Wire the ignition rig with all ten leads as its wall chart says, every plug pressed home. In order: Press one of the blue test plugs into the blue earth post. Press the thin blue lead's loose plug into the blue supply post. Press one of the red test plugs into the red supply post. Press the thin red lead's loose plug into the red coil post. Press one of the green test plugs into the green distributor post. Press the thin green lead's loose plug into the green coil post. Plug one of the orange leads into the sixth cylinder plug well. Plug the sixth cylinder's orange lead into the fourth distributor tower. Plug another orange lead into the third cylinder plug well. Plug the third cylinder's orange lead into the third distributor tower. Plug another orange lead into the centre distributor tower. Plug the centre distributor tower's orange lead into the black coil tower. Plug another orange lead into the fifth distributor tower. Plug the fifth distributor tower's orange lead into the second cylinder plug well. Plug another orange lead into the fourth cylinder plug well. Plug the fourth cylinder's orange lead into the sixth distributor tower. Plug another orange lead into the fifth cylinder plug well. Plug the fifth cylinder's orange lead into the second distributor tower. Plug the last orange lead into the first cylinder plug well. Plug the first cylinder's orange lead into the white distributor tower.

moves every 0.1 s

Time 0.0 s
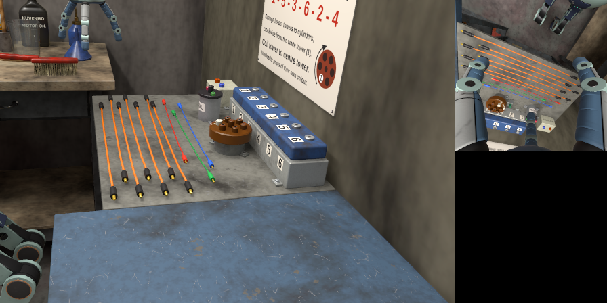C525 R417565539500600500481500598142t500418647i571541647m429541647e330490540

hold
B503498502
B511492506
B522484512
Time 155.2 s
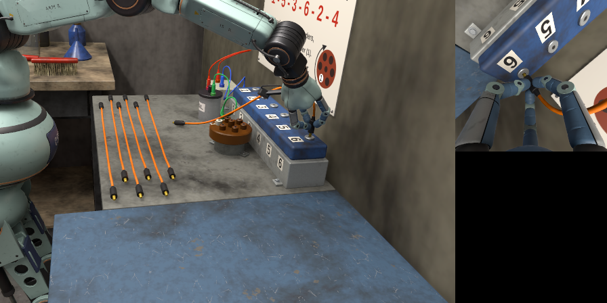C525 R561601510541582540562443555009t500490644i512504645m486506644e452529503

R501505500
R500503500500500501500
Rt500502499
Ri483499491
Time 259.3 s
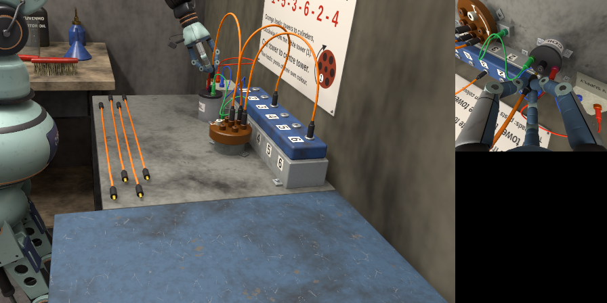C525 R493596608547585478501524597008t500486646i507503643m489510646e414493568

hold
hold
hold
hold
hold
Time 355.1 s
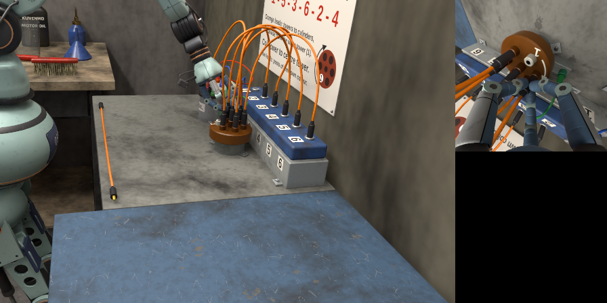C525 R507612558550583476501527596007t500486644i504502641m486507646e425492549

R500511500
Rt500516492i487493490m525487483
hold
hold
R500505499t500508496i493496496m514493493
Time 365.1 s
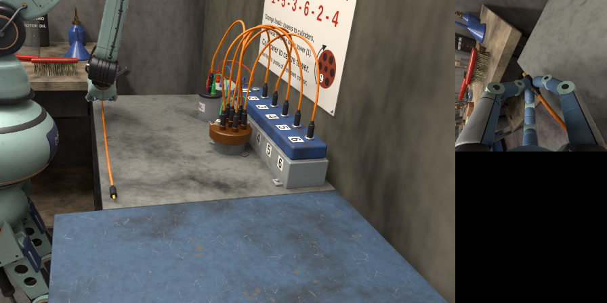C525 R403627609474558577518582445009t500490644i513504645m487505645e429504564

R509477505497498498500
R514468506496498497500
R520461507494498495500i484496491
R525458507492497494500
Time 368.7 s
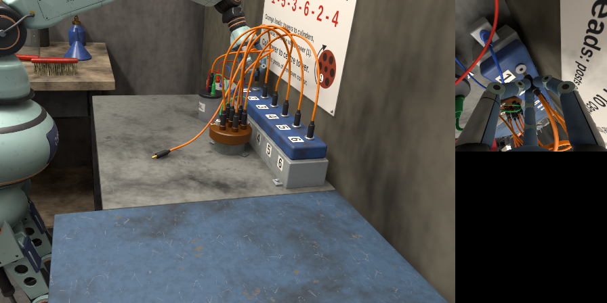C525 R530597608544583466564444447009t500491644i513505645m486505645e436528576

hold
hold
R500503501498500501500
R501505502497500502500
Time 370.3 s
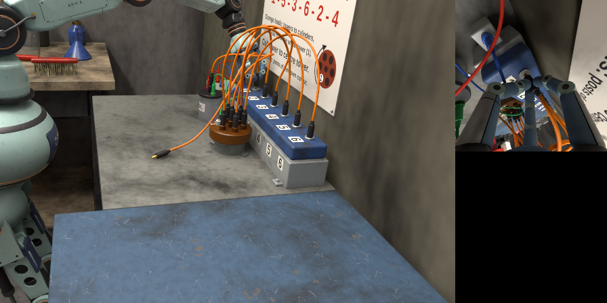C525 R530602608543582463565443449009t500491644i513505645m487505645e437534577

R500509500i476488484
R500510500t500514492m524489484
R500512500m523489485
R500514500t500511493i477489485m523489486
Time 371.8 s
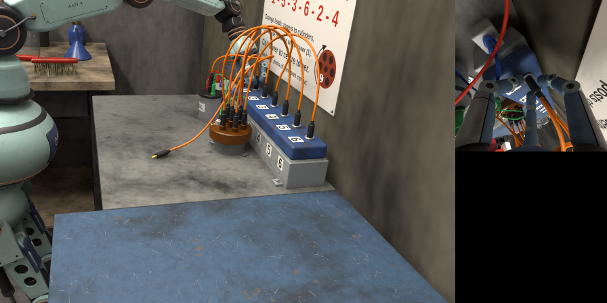C525 R530604608543582463565443449029t500477647i519511647m481511647e437535578

Ri501501500m499500500
hold
Rt500499500m501499500
Rt500501500
Rt500502500
Rt500505500i498499500m502499500
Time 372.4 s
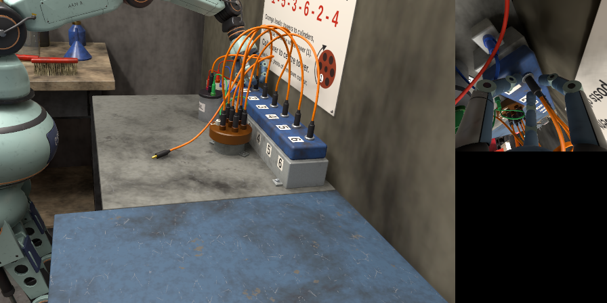C525 R530604608543582463565444449031t500474647i520511647m481511647e437535578

R496496503500500501500t500507497i493496497m507496497
R492489506500499502500t500504499i498499500m501499500
R486480510500497503500
R480473512500496504500
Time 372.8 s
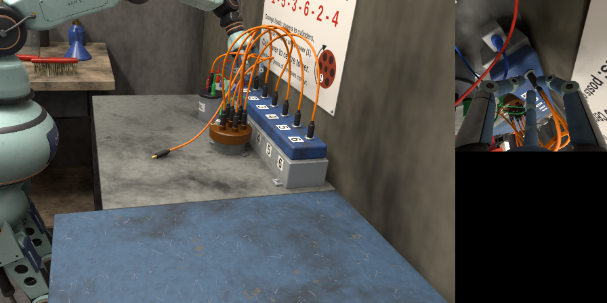C525 R527600611541584464568445451023t500480646i517510646m484509646e435531578

R473466512500495507500
R468462510499493509500m499501500
R465460506499491511500
R465462501500491512500
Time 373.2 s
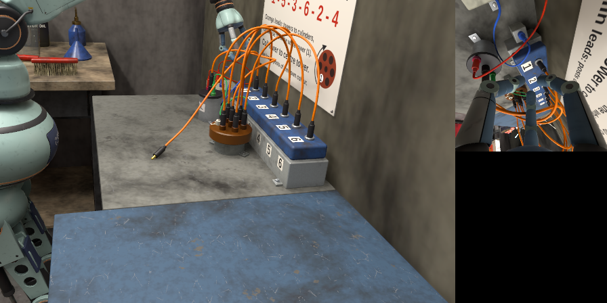C525 R513584616535588468579454459025t500480646i517510647m482510646e428516577

R465467494500491513500
R466472487499490514500
R467478478499489515500
R469485471499489515500
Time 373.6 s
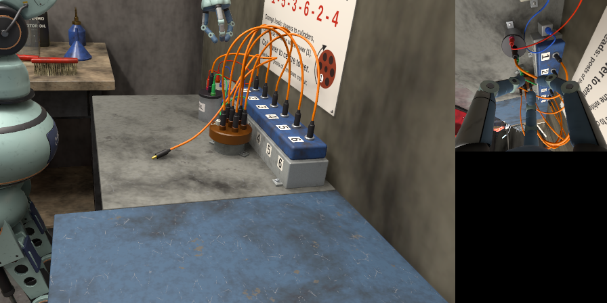C525 R498571611522593472592471473025t500480646i517510647m482510646e421500570

R471492466500489515500
R472496463500489515500
R474500460499489514500
R476503458499489514500
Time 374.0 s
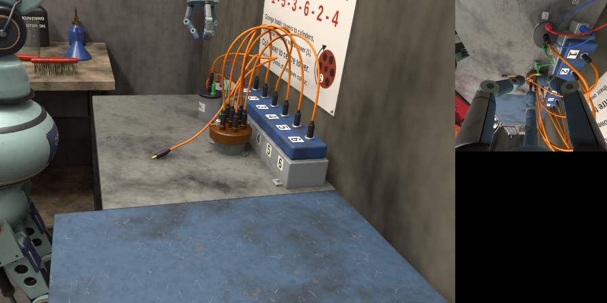C525 R487569598508596474598488487025t500480646i517510647m482510646e414488558

R477505457499490514500
R477507455499490514500
R479509456499490514500
R481511457499490514500
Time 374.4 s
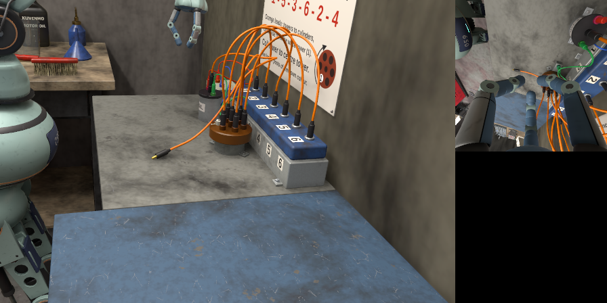C525 R474571576491596473599511505025t500480646i517510647m482510646e410481549

R483513457499489514500
R485516458499489514500
R488520460499489514500
R492523462499489513500
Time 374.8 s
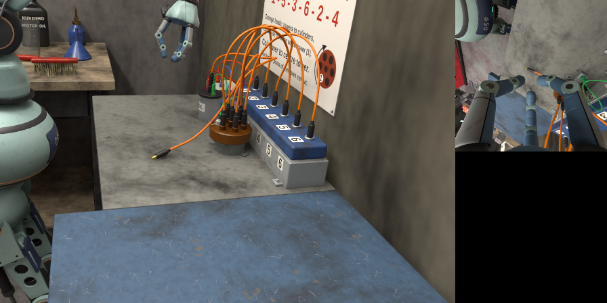C525 R467578558476592470593531521025t500480646i517510647m482510646e412480543

R497527464499489513500
R501531466499489514500
R506536470499490514500
R510540474499490512500
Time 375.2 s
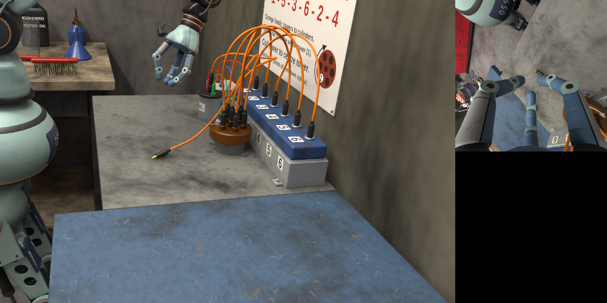C525 R466590544464587465581547534025t500480646i517510647m482510646e422487541

R511544476499490512500
R510546478499490511500
R507549481499491510500
R505549484499492509500
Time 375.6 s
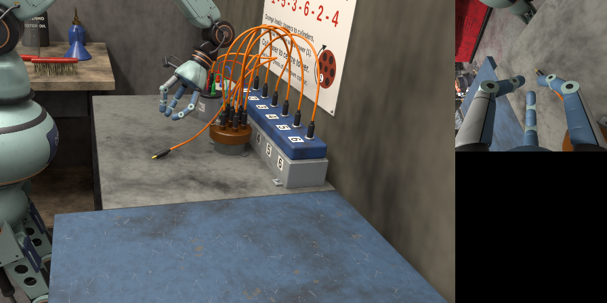C525 R470612533454578458564562545025t500480646i517510647m482510646e438503542

R502543488500493507500
R500534493500495504500
R499523496500497502500
R499514498
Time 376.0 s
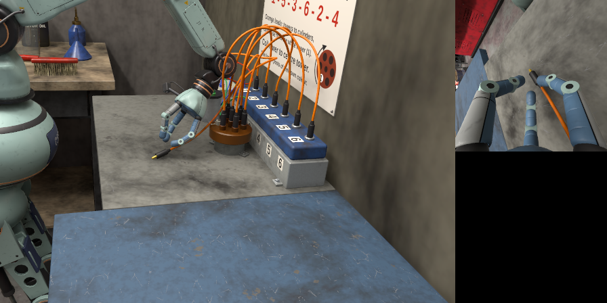C525 R470626529451574454555567550025t500480646i517510647m482510646e445515543

R499506499
R499502500500500500500
hold
hold
hold
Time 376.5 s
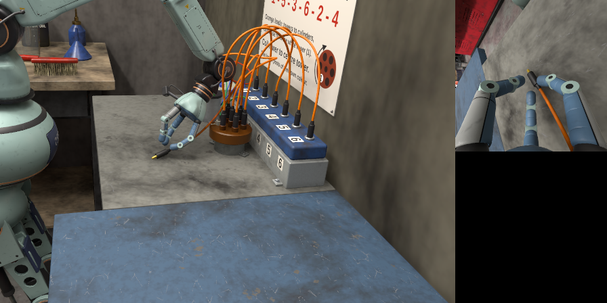C525 R470629529450574454554568550025t500480646i517510647m482510646e446516543

R499502498500502500500
R497504495499504501500
R496507494499505501500
R497509495499504501500
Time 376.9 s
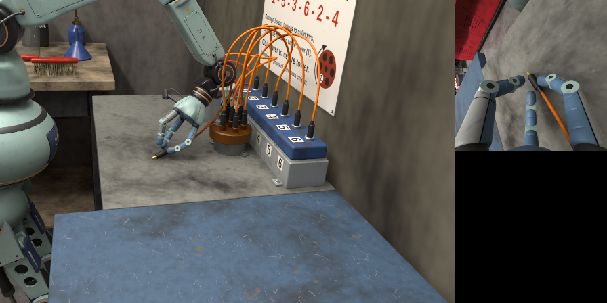C525 R469631527447573456556569547025t500480646i517510647m482510646e447518541

R498509497499503501500
R499507499
R500504500
hold
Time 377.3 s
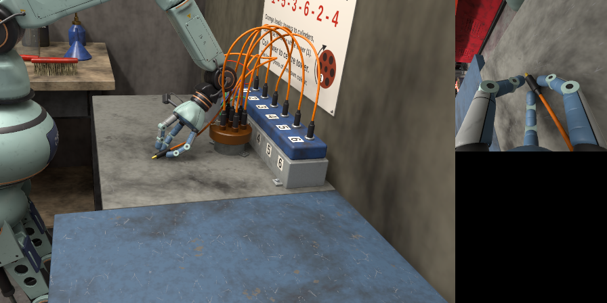C525 R468634526446572457556570545025t500480646i517510647m482510646e448520541

hold
Rt500504500i496497500m504498500
hold
Rt500504500i496497500m504498500
Rt500504500i497498500m504498500
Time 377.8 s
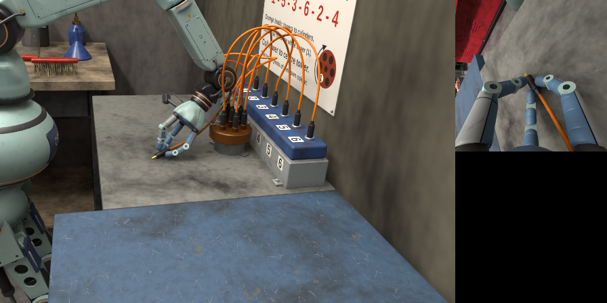C525 R468634526446572457556570545018t500484646i515508647m485509647e448520541

Rt500502499i495498498m504498498
Rt500505497i490495494m510495495
Rt500509495i484492491m515492491
Rt500509495i484493490m515492491
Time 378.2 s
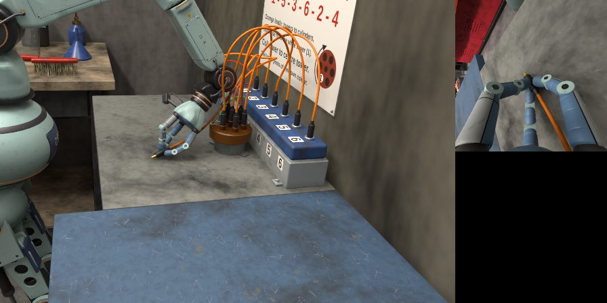C525 R468634526446572457556570545010t500489644i513504645m486505646e448520541

Rt500506497i485495492
Rt500504498i485495492m515495492
hold
hold
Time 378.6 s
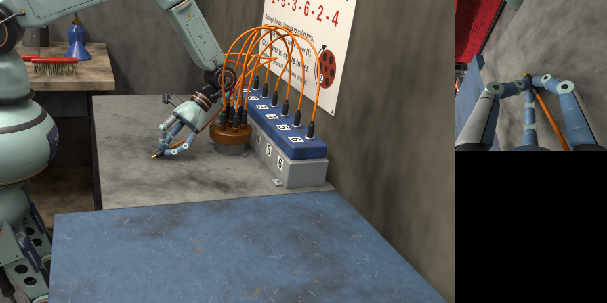C525 R468634526446572457556570545009t500490643i512504645m486504645e448520541

R500496500i485496492m515496492
R500490500
R500484500
R499481500
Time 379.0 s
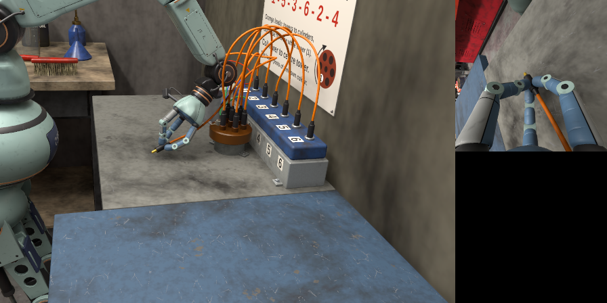C525 R468630526446572457556569545009t500490643i513504645m486505645e447517541

R499486500
R500495500
hold
hold
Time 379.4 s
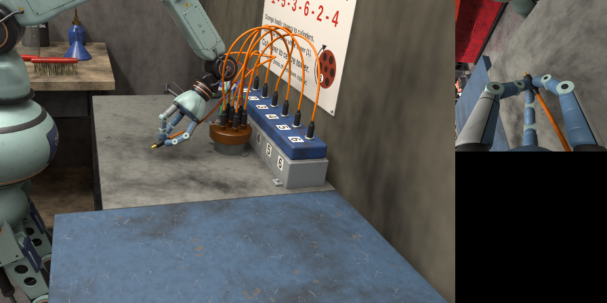C525 R468626526446572457556569545009t500490643i513504645m486505645e446515540

Rm516497492
R500499500
R500494500501501498500
R500486500501502496500
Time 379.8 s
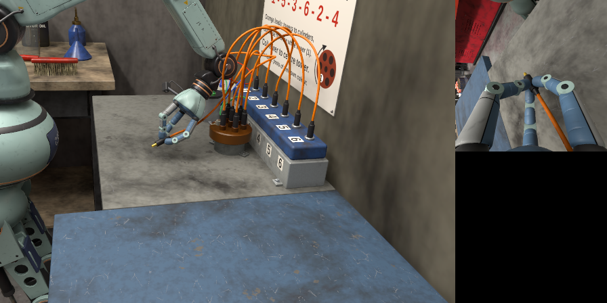C525 R468624526447573458558568545009t500490643i513504645m486505645e445514540

R499477500501504493500
R499469501502506491500
R501463502503508488500
R502460503504509486500
